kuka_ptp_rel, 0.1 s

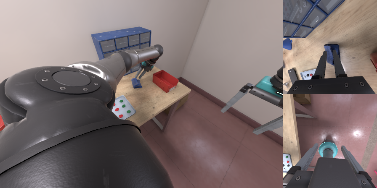R joints 94 18 -83 93 -86 98 -105, 401 5 989, 0 0 -100, 0 -100 0, 80. L joints 61 54 -60 49 49 -102 -124, 371 551 842, -36 37 -86, 82 -32 -48, 20. Torso joints 211. Camera 56 66 1261, 40 56 -72, 82 -58 0

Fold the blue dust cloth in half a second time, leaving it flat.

R: PTP_REL {A1 0.02, A2 -0.08, A3 -0.01, A4 -0.01, A5 0.00, A6 0.01, A7 0.06}
L: PTP_REL {A1 -1.16, A2 0.55, A3 0.17, A4 0.12, A5 0.30, A6 1.05, A7 0.01}
